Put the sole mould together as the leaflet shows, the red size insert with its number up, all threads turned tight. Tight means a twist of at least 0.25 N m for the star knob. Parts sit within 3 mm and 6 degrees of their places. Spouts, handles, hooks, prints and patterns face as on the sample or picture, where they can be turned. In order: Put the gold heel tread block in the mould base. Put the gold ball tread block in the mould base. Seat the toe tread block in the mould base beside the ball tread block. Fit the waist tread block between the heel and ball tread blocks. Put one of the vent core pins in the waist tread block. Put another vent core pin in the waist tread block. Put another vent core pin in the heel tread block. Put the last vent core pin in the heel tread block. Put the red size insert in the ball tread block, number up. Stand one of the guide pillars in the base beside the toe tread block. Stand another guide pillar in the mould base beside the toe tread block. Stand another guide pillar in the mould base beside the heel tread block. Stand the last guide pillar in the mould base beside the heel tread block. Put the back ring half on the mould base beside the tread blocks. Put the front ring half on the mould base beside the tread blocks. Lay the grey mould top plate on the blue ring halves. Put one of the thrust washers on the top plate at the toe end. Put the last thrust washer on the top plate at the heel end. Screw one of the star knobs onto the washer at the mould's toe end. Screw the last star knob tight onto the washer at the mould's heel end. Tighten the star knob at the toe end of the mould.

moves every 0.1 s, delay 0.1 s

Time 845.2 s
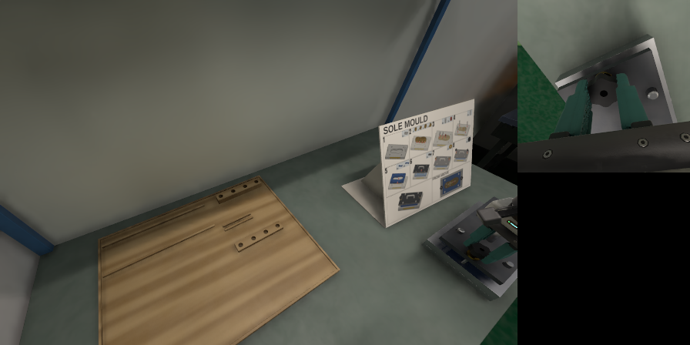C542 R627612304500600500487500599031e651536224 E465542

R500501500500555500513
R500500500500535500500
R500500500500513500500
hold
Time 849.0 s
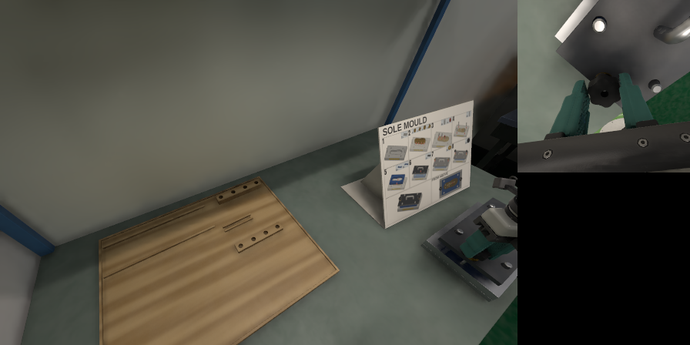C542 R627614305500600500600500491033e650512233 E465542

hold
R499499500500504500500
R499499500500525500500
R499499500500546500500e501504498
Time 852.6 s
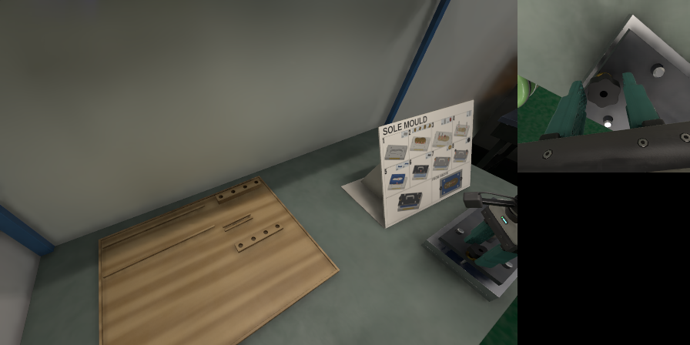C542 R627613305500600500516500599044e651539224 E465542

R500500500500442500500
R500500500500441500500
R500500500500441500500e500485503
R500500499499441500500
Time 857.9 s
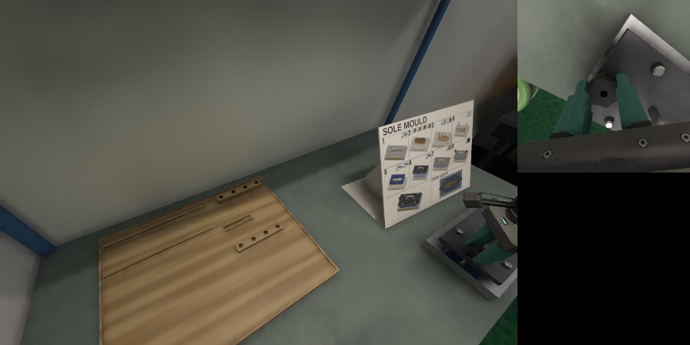C542 R627614305500600501548500588031e651542222 E465542

hold
R500499500499502500500
R500499500
R500500500500500500500
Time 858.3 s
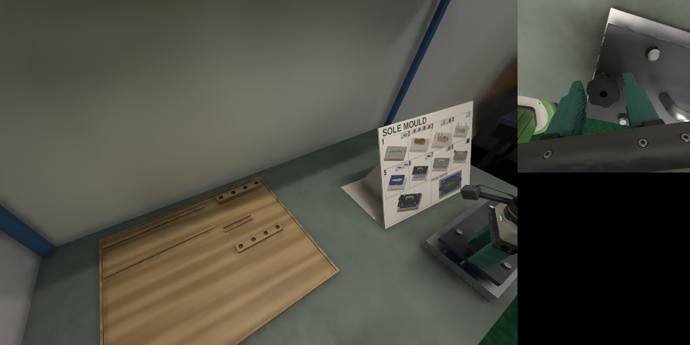C542 R627614305500600500558500581044e651543223 E465542

R500500500500496500500
R500500499500476500500
R500500500500454500500
R500500500500443500500e502483503
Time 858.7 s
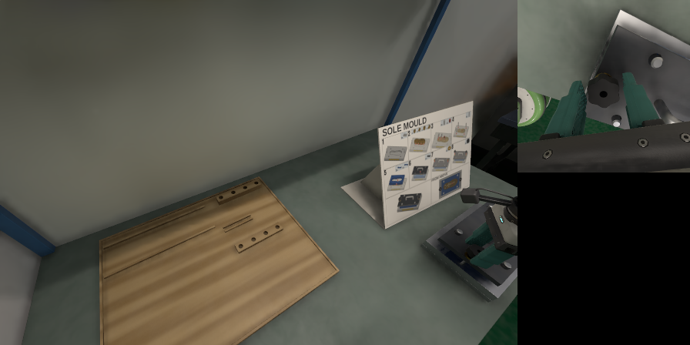C542 R627615305500600500537500593044e651542223 E465542

R500499500500442500500
R500499500500441500500
R499499500500441500500
R500500500500441500500e501485504
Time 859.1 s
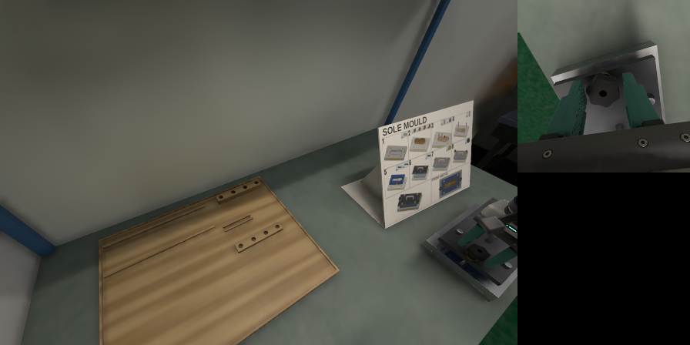C542 R627614305500600500453500588044e652535224 E465542

R500500500499441500500
R500500500499442500500
R500500500500442500500e500486504
R500499499500441500500
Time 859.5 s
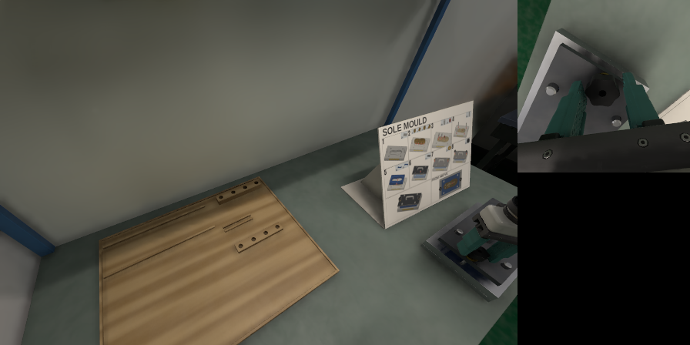C542 R627615305500600500402500521044e652530226 E465542

R500499500500441500500
R500500500500441500500
R500500500500441500500e499488505
R500499500500441500500
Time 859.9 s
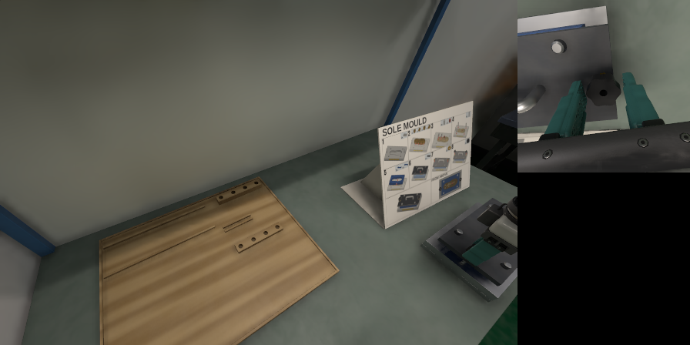C542 R627615305500600500421500438044e652525228 E465542

R500499500500442500500
R500500500500442500500
R500500500500441500500e498488507
R500500500500441500500
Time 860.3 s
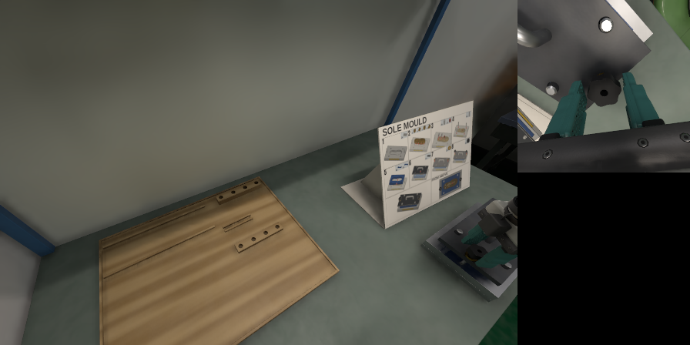C542 R627614305500600500496500400044e651520230 E465542

R500499500500441500500
R500500499500441500500
R500500500500441500500e498489506
R500500500500442500500
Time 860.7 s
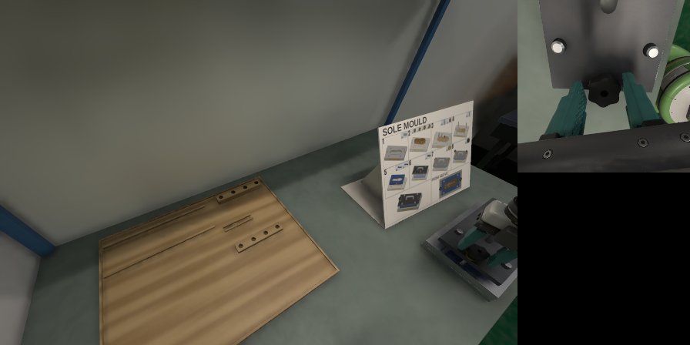C542 R627614305500600500574500433044e650516232 E465542

R500499500500446500493
R500499500500465500500
R500499500500487500493
R500500500
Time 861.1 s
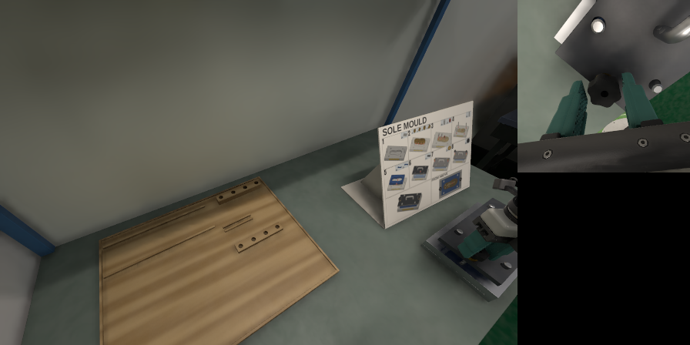C542 R627614305500600500600500490038e650512234 E465542

R500500500500500500493
hold
R499500500500500500493
hold
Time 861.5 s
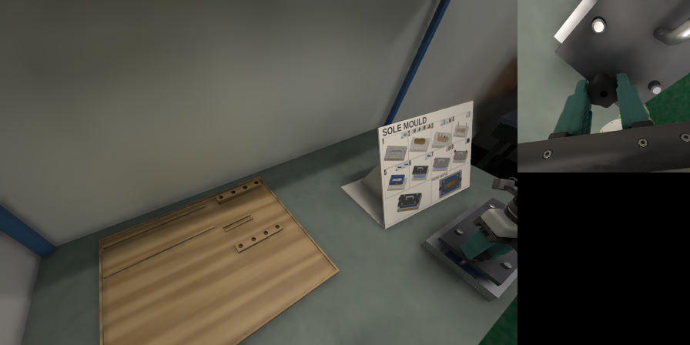C542 R627614305500600500600500491032e650512234 E465542

R499500500500504500493
R499500500500524500500
R499500500500545500500e501504498
R499500500500556500500
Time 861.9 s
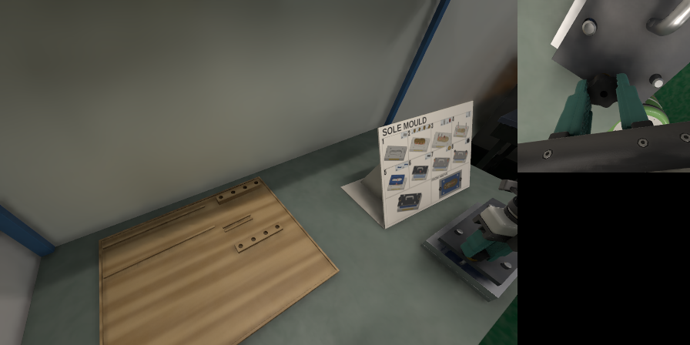C542 R627614305500600500595500468031e650513233 E465542

R499500500500558500500
R499500500500558500500
R499500500500558500500
R499500500500558500500e501509497
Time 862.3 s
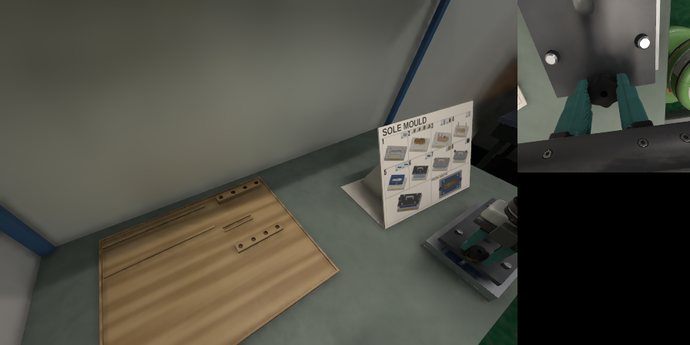C542 R628614305500600500539500408031e651516232 E465542

R499500500500558500500
R499500500500558500500
R499500500500555500500
R499500501500535500500
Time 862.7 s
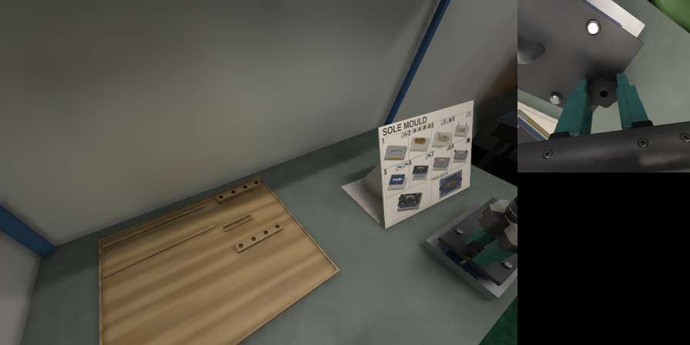C542 R628614304500600500457500410031e651521229 E465542

R499500501500513500500
hold
hold
R499500501500521500500e500501501
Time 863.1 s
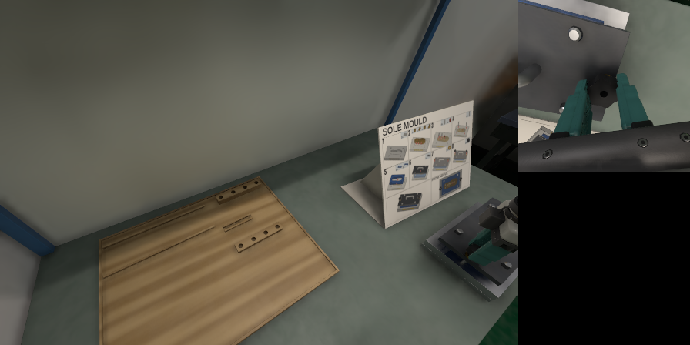C542 R628614304500600500440500420031e651523229 E465542

R499500501500541500500
R499500501500549499500
R499500501500547499500
R499500501500530500500
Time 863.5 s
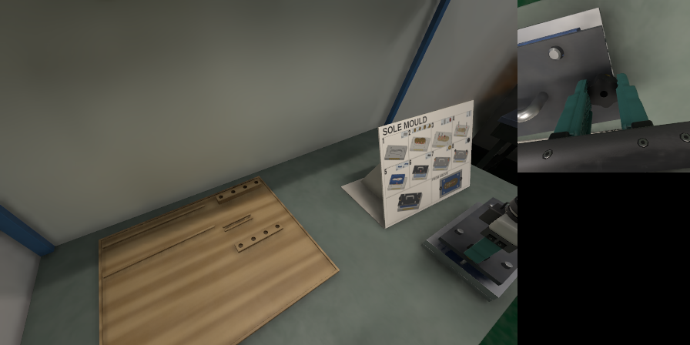C542 R627614304500600500407500464031e651525228 E465542

hold
R499500501500502499500
hold
hold
R499500501500521499500e500503502
